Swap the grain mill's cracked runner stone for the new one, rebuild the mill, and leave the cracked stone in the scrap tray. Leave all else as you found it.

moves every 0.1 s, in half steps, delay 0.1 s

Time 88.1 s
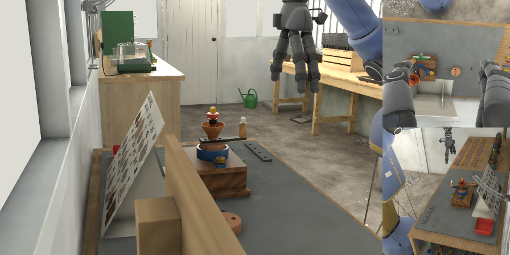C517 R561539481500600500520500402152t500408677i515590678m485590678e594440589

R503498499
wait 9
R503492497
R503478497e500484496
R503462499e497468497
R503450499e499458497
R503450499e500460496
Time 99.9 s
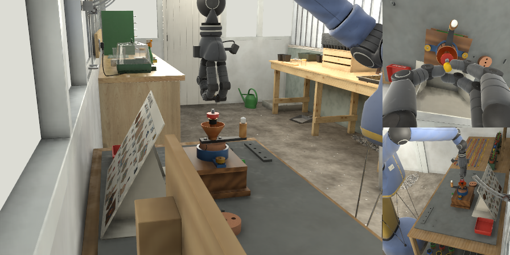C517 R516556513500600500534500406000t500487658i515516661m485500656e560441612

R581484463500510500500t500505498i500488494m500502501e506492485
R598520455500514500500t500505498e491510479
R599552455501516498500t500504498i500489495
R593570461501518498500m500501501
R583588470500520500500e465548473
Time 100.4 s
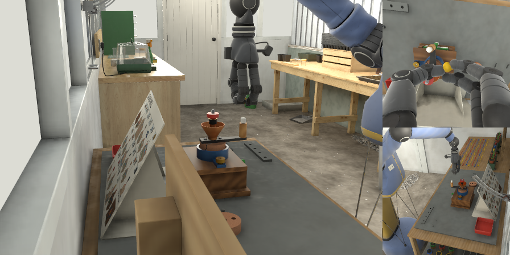C517 R539563503500600501521501402000t500486659i515515661m485502657e558443607

R573598477498520499500i500490495e464554473
R563606488498520499500m500501500e459562473
R550612494498520499500e456570474
R534616501500518500500e456578476
R522620504500516500500e457582479
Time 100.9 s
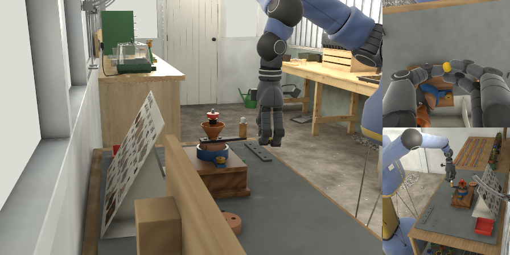C517 R553593500499600501503501400001t500486659i515515661m485502658e548459598

R513618505498514499500e461582480
R509610504498512499500e466578482
R506588502e474566483
R504564501e481550488
R503538499499502502500e488532493
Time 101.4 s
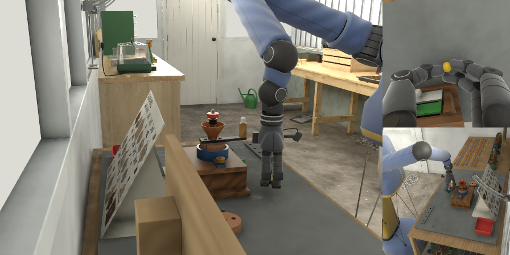C517 R555619501500600500494500400001t500486659i515515661m485503658e541476593

R503524499e491524496
R503510499e496512500
hold
hold
hold
R502500501t500503498i500493496
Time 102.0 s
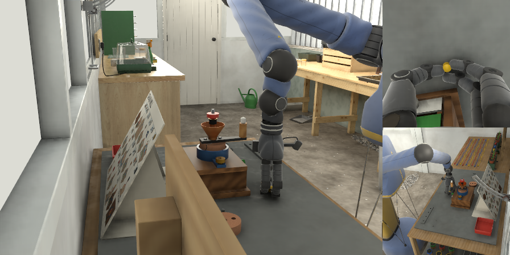C517 R555623501500600500493500400001t500485659i515515661m485503658e540478592

Rt500501500i500497499
Rt500499500i500501500m500501500
R503498499t500498500i500502500m500502500
R503496499t500497500i500503500m500504500
Rt500496500i500504500m500505500
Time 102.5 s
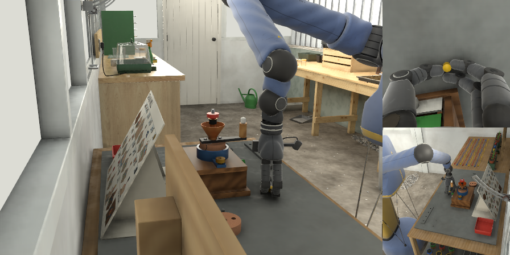C517 R555623501500600500493500400006t500483659i515518661m485504658e540478592

R503492499t500488500i500512499m500517501
R503488499t500482499i500518501m500519501
R503478499t500481504i500519507m500528507
R503464499t500488504i500511504
R500434500500508500500m500514505e512464520
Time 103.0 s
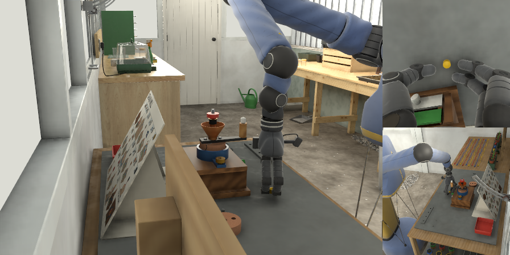C517 R555618501500600500493500400050t500462662i515538666m485532663e541476593

R497408501500518500500e517450528
R492392503500528500500e520444536
R484388507500534500500e523446539
R472386510501540498500e524450542
R466388510501544498500e523456539
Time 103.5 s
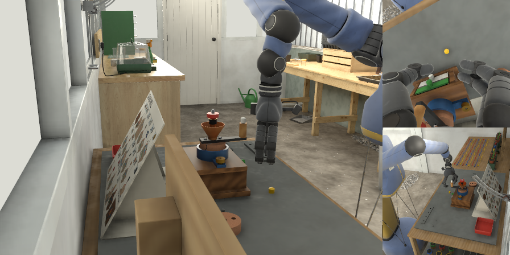C517 R551591503500600499467499405054t500461663i515538665m485537665e547461604

R461390512503548499500e522458537
R455392515502548501500e522462532
R449394514502548501500e522464530
R441402518502548501500e520470525
R432410520502546501500e518474520
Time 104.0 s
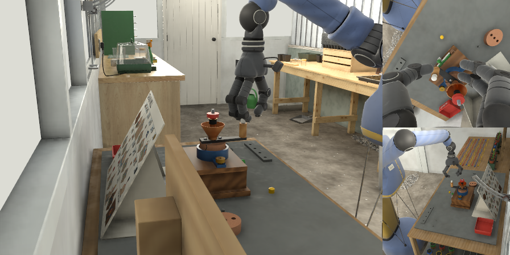C517 R538563507500600500430500429054t500461663i515538665m485537665e553450613

R425420522500542500500e526464510
R419448524500534500500e526464500
R424478524502526501500e510484496
R443514518502520501500
R465540512501514503500
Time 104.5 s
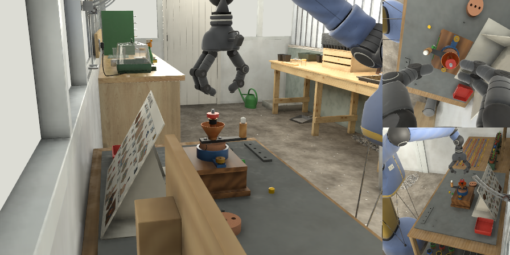C517 R518553513501600500412501453054t500461663i515538665m485537665e557445615

R485546505
R499536502
R505518498
hold
hold
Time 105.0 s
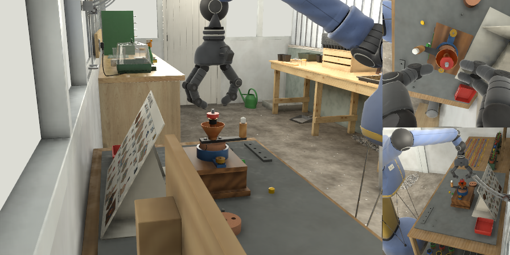C517 R516561514500600500410500455054t500461663i515538665m485537665e554449615

hold
R503508499500502500500t500506495i500495495m500495495
R503520499e493512497
R503532499500502500500i500495496e489518496
R501536498500504500500t500501499i500496499m500497499e484524496
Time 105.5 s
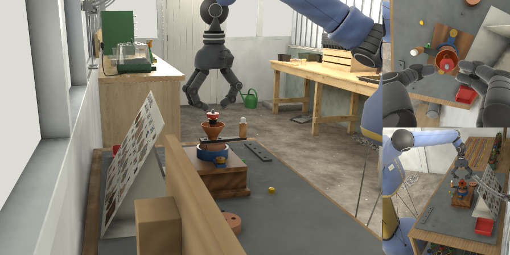C517 R516566514500600500410500457044t500467659i515533660m485532660e553451615

R503532499i500495500m500495500
R503524499i500495500
R504512500t500501500i500495500m500495500
Rt500505500i500495500m500495500
Rt500506500i500495500m500495500
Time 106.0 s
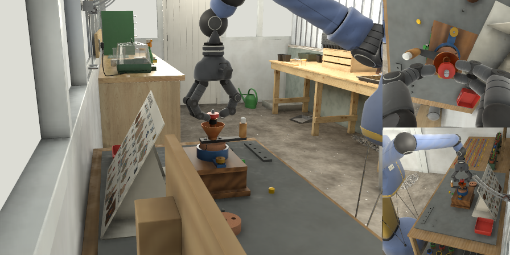C517 R516572514500600500409500458036t500468659i515526660m485526660e550455615

Ri500495500m500495500
Rt500504500i500499500m500495500
Rt500504500i500501500m500495500
Rt500504500m500499500
Rt500501499i500496499m500498499
R503498499500494500500t500503497i500494498m500496497
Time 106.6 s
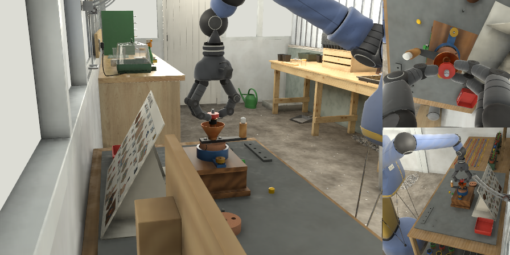C517 R516571514500600500409500458027t500474659i515525660m485522661e550455615

R501498498500486500500t500502498i500495499m500496498
R503498499500474500500t500503498m500496498
R503496499500460500500t500504498i500497499e507490494
R503496499500434500500
R503496499499412502500t500506498i500495498m500495499e514476486
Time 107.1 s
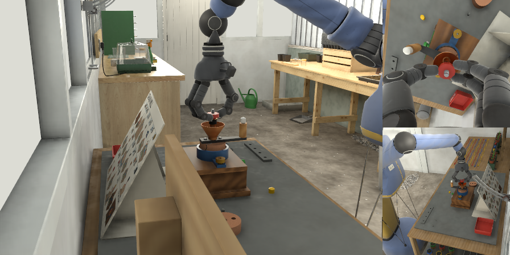C517 R516572514500600500423500437025t500474658i515523660m485520659e552452614

R503496499499400502500t500506498i500494498m500494498
R503496499500398500500t500507498i500493498e517474483
R503496499500398500500t500508497i500493497m500493497
R503496499500398500500e520472482
R503496499500398500500
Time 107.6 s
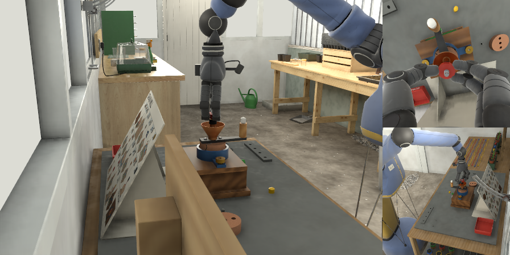C517 R516571514500600500504500400024t500475658i515522660m485520660e557444610

R503496499499398502500e521472478
R503496499499398502500
R503496499500398500500e523472475
R503496499500398500500
R503496499500398500500e526474474
